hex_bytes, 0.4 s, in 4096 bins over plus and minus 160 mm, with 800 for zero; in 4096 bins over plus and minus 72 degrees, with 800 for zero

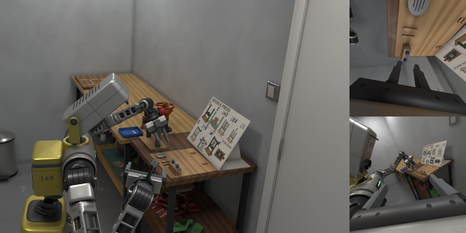R -56 636 1185, 1 7 100, 99 15 -2, 110. L -1 782 1758, 49 81 -32, 84 -33 43, 32. Base. Camera 1746, 2 34 94, 100 -7 0

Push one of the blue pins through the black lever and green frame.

8008008008008008000007E7833A8A82B6FA572B61800800800
